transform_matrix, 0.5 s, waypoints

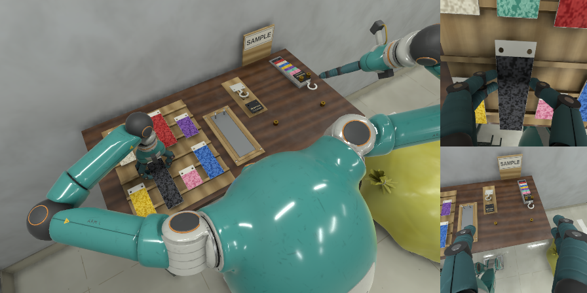R 219 -358 330, 67 -15 -73, -18 -98 4, 126, tips 0 -75 146, 12 74 147, -12 74 147. L 393 208 39, -1 2 -100, -4 -100 -2, 52, tips 0 35 145, 12 -34 146, -12 -34 146. Base. Camera -96 240 811, 49 -28 -83, -53 -85 -3
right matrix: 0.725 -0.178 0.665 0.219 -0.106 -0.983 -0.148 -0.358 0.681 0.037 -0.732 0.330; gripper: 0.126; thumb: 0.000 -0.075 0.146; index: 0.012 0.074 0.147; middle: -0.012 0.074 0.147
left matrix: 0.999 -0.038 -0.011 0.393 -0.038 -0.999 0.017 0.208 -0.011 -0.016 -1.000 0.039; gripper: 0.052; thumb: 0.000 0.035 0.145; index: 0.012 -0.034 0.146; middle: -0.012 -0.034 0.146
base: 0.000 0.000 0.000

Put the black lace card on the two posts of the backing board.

right matrix: 0.724 -0.177 0.666 0.218 -0.106 -0.984 -0.146 -0.358 0.681 0.035 -0.731 0.331
left matrix: 0.999 -0.038 -0.012 0.406 -0.038 -0.999 0.017 0.150 -0.012 -0.017 -1.000 0.099; gripper: 0.037; thumb: 0.000 0.027 0.144; index: 0.012 -0.027 0.146; middle: -0.012 -0.027 0.146
